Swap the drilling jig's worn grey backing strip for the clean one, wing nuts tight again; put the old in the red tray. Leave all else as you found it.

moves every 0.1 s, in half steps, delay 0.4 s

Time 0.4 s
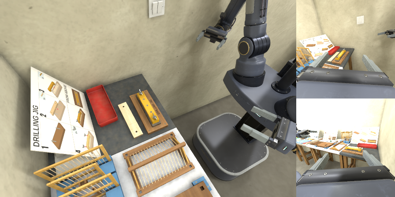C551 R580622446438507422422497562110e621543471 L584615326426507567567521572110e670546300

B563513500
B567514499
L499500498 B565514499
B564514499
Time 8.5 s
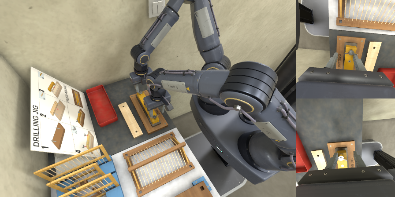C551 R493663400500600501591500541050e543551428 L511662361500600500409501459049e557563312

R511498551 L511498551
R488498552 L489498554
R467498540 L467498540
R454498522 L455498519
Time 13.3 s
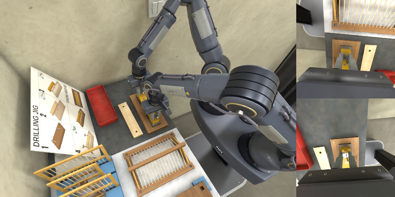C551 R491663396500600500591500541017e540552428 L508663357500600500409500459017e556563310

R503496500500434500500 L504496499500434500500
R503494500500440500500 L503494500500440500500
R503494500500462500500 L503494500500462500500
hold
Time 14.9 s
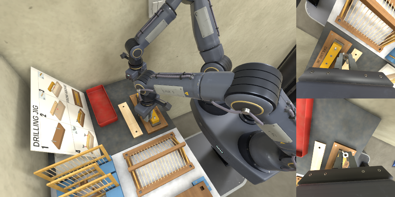C551 R486659407500600500561500579017e544552431 L498656350500600500439500421017e557562310

R503528498 L445556456
R504518499 L461564469
R503508500 L481556484
L495540493
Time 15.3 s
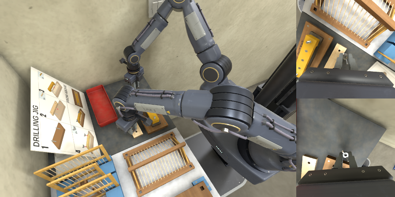C551 R482674415500600500561500579017e536561437 L481662337501600500438501421017e548573306

L502528499
R502500499500500500521 L503518500500500500521
L503508500
hold
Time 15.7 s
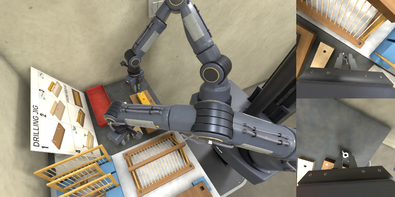C551 R482678415500600500561500579017e533564438 L473674332500600500438500421017e542585305

hold
hold
hold
hold
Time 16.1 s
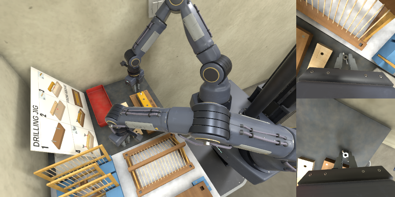C551 R482678415500600500561500579017e533564438 L474678332501600500438500421017e541588305

hold
hold
R503474498 L502472499
R502448499500504500528 L503446500500494500520
R495426496500518500500 L512432511500470497500
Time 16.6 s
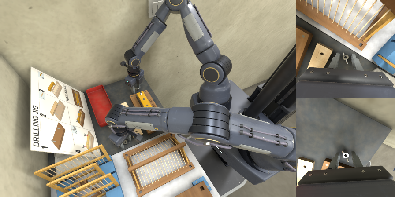C551 R482678415500600500561500579038e533564438 L473678332501600500438500421038e541588305

R488416494500536500500 L520436522500444490500
R481418491500548500500 L525448529501426487500
R478422489500554500500 L526456533500414486500
R483440490500546500500 L528464534500412486500
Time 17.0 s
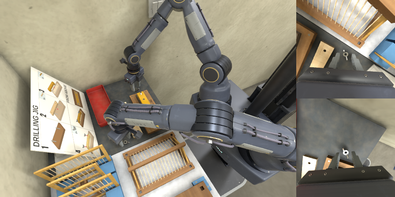C551 R482671415500600500563500577038e536561437 L474671332501600500442500419038e542585305

R488456494500534500500 L530466540502412486500
R495476496500520500500 L530468543507412485500
L532474546511412485500
L533480550514414485500
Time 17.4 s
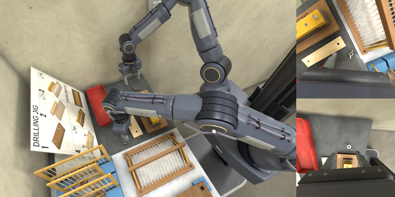C551 R478655413500600500586500552066e541554432 L478660338509600503493503400058e544581310

L535482556519412485500
L534486559522416487500
L534490562525416487500
L536496565529416489500
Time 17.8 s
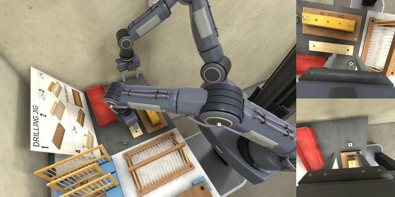C551 R476651412500600500591500541066e542552430 L484655348514598516555506417058e546577311

L534498566533416491500
L534498566534416493500
L532502563531418493500
L527522552525432494500
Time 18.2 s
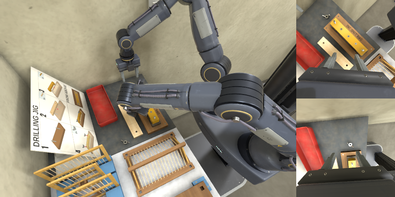C551 R477651412500600500591500541066e542552430 L491653361507592539593508465058e552568309

L521544537519452496500
L511556516510474498500
L504558502
L502548499
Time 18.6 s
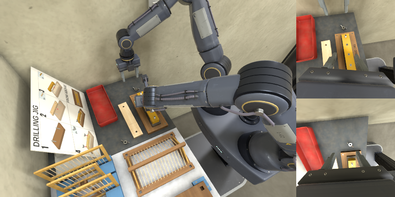C551 R477651412500600500591500541066e542552430 L498653375482581556597503526058e560559308

L502532499501502502460
L503514500501502502460
L502504499500500500460
hold
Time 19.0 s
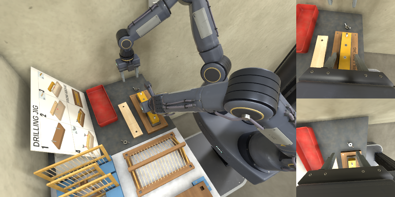C551 R476651412500600500591500541066e542552430 L499665378474578557591500542058e556563308

L503496500500500500460
L502498499500500500490
L502498499500500500490
L502498499498500501490
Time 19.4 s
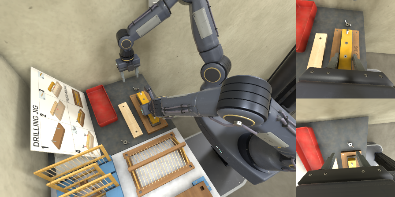C551 R477651412500600500591500541066e542552430 L499668378474578558591500541037e553566306

hold
hold
L503498498
hold
hold
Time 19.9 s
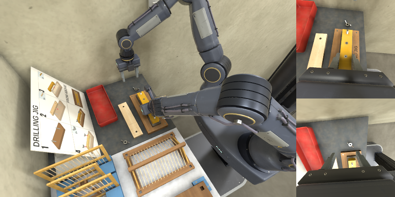C551 R477651412500600500591500541066e542552430 L499668378474578557591500541035e553566307

hold
L503480500
L503462500
L503450500
L503448498
L504440495
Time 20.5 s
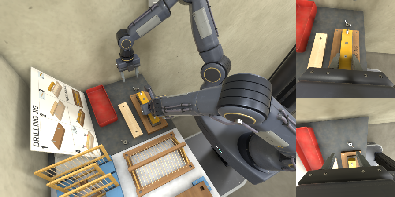C551 R477651412500600500591500541066e542552430 L499668378474578557591500541035e554566307

L506434488
L522444458
R505498497503500500500 L537464423
R515500480510500503500 L544478406
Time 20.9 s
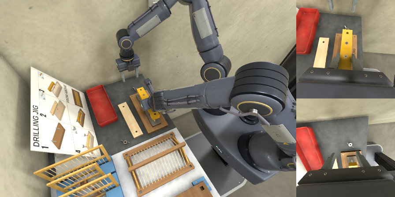C551 R477651412500600500591500541066e542552430 L499658378474578557591500541035e559560308

R527502459517500507500 L547484399
R540502438525500512500 L548488401
R548504425532500514500 L548488401
R551504420534500518500e480494468 L546486402
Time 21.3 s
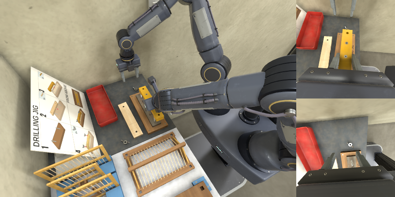C551 R477651412500600501591500541066e542552430 L504648367474578557591500541035e567552302

R554506416534500518500 L547486399
R553504419533500516500 L546488402
R553506419535500515500 L546488402
R549510424532500514500 L546486402
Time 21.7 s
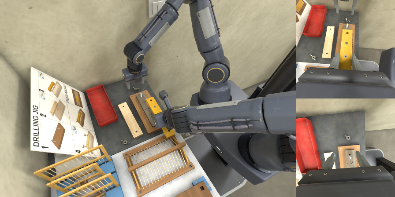C551 R485652398491598520591499541066e543549423 L513645346474578557591500541035e577546286

R544518430529500514500 L546486402
R531530454519502509500 L544488403
R516538477510502503500 L544488406
R507528495 L537490423
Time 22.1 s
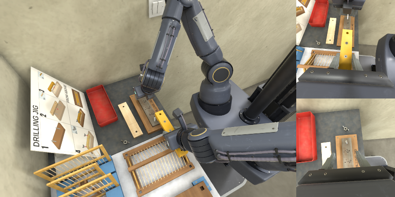C551 R496654381480588544591500542066e532551413 L523643326474578557591500541035e590543274

R503510500500500500500 L527492447
L515496472
L506498488
hold
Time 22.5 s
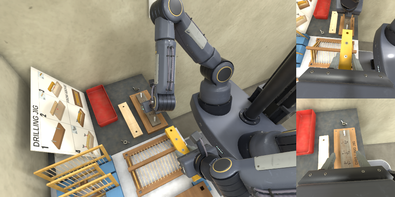C551 R501660373476581554591499541066e519558398 L532640306474578557591500541035e603541269

hold
hold
hold
L500498503
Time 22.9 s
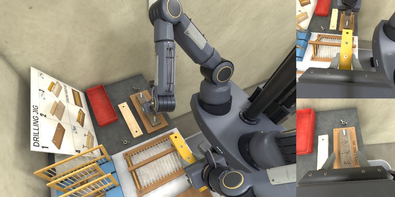C551 R501661373476581554591500541066e518559397 L534639300474578557591500541035e607541268

hold
hold
R501498502
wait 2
R501518502
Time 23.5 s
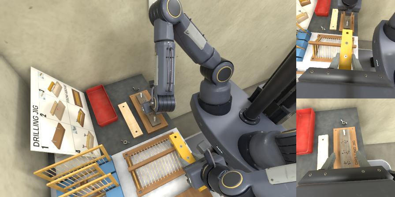C551 R501661373476581554591500541066e518559398 L534639300474578557591500541035e607541268

R500538500
R500546500
R503540500e473530490
R503530500
R501522502
R501510502
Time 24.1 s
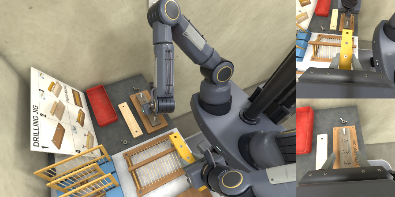C551 R501664373476581554591500541066e515561396 L534639300474578557591500541035e607541268

hold
hold
R502498499498500501460
R502498499498500501460
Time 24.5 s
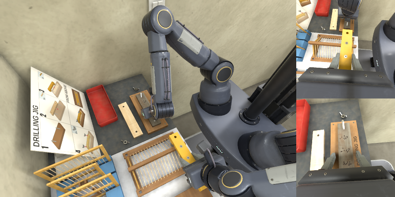C551 R501672373476581554591499541066e511566394 L534639300474578557591500541035e607541268

R501500502500500500460
R501500502500500500460
R501500502500500500490
R501500502500500500490
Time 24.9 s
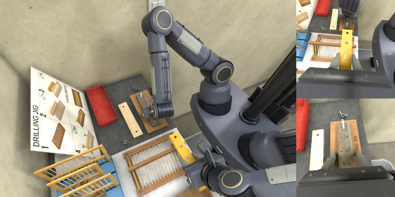C551 R501672373476581554591500541065e511567394 L534639300474578557591500541035e607541268

R501500502500500500490
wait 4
R501482502
R501462502
R503450500
R503450500
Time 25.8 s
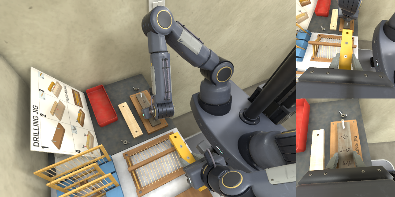C551 R501672373476581554591500541047e511566394 L534639300474578557591500541035e607541268

R500448500
R496450501
R470458506
R439468511
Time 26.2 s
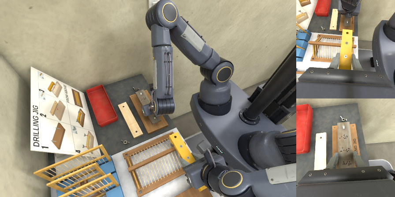C551 R501665373476581553591500541047e515562396 L534639300474578557591500541035e607541268

R415484515502498499500e488512518
R399496517e476524514
R392504517501496502500 L501500502
R392504517
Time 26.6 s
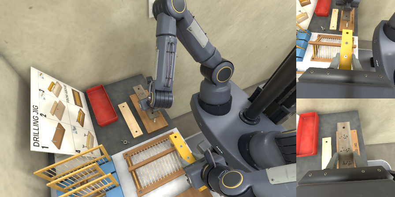C551 R497655374476581553591500541047e521556400 L534639300474578557591500541035e607541268

R392502517
R392502517500498503500
R392504517
R394504516500496503500e464546494
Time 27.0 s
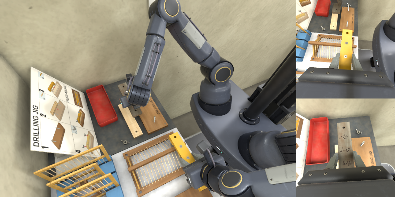C551 R476655377476581553591499542047e517560403 L534640301474578557591500541035e607541268

R401510516
R414520514
R445530509501498502500
R475536503
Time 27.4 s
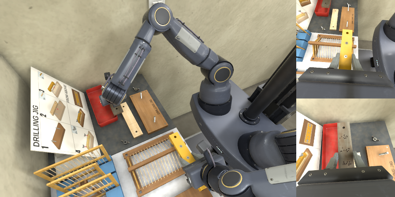C551 R453656381475581553590500543047e511567402 L534640301474578557591500541035e607541268

R494528499
R500512500
hold
R502500499
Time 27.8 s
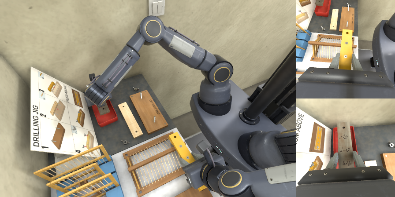C551 R437661383474581553590499544047e504577400 L534640301474578557591500541035e607541268

hold
hold
hold
R505516497
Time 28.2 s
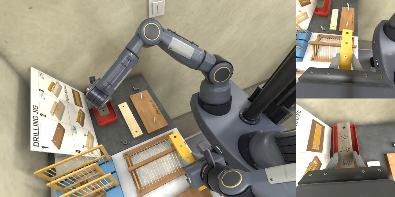C551 R437664383474581553590500545047e503579399 L534640301474578557591500541035e607541268

R507534493
R505544494500498500500
R503544498
R503536500
R503524500500500500510e491520501
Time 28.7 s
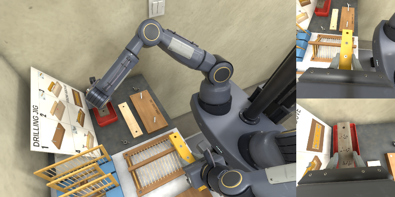C551 R437665383474581553590500544047e503580399 L534640301474578557591500541035e607541268

R503510500500500500507
R503502500
hold
hold
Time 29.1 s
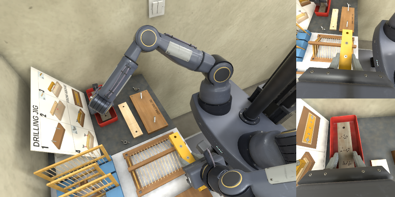C551 R438674382474581553589500545047e500584397 L534640301474578557591500541035e607541268

hold
hold
hold
hold
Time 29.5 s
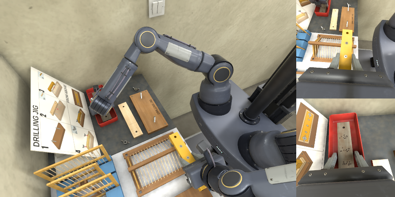C551 R438676382474581553589500545055e500585398 L534640301474578557591500541035e607541268

R501472502
R503446500
R505424497
R513420494500500500504
R533424484
R557440473e528458505
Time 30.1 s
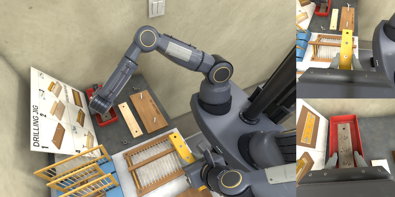C551 R437672382474581553589500545054e500584398 L534640301474578557591500541035e607541268

R577464461
R590486454
R597498450
R597500450
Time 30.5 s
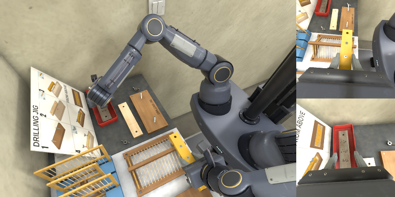C551 R442657379473581552589500545058e505575399 L534640301474578557591500541035e607541268

R595502451
R590504454e504492478
R568522465
R539540480
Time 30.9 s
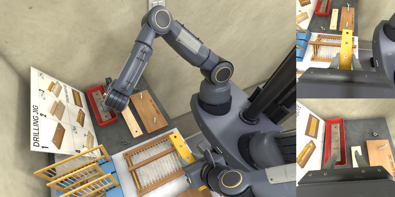C551 R461654370473581553589500546058e510567398 L534640301474578557591500541035e607541268

R519548492
R506542498
R503528500
R503512500
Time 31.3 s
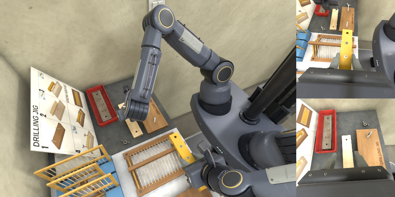C551 R477657361473581553589500545058e512565393 L534640301474578557591500541035e607541268

R501502502498500501500
hold
hold
hold
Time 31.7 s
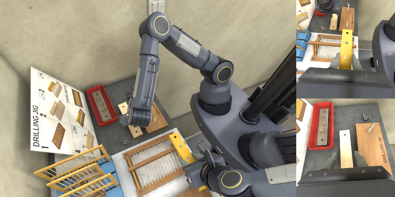C551 R478665361474581553589500545058e509569390 L534640301474578557591500541035e607541268

hold
R502518499
R502538499
R502546499
R503540500
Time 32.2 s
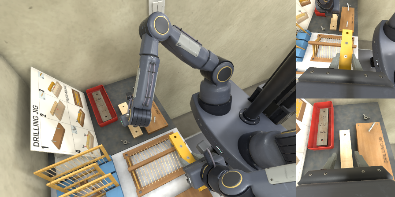C551 R478665361473581552589500545058e509569390 L534640301474578557591500541035e607541268

R503532500
R503522500
R500510500e491514501
hold
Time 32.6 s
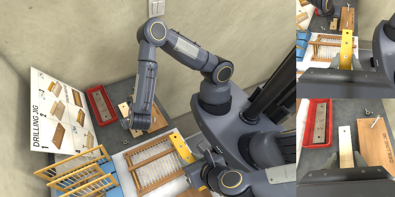C551 R478672360473581553589500545058e506573388 L534640301474578557591500541035e607541268

hold
R503498500500500500460
R503498500500500500460
R503498500500500500460
